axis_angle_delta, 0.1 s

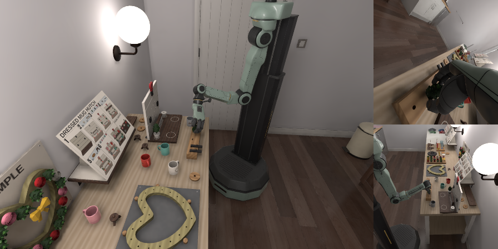R 510 -126 85, 25 -16 -95, 56 83 0, 47, tips 19 23 149, 31 88 150, 8 89 150, -13 48 79. Base. Camera 1325 604 896, -58 -58 -58, -71 71 -1

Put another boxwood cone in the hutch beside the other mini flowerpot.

position: 0.0 0.0 -0.1; gripper: 3.9; thumb: 0.0 0.4 0.0; index: 0.0 -0.7 0.0; middle: 0.0 -0.5 0.0; ring: 0.0 0.0 0.0
base: 0.0 0.0 0.0
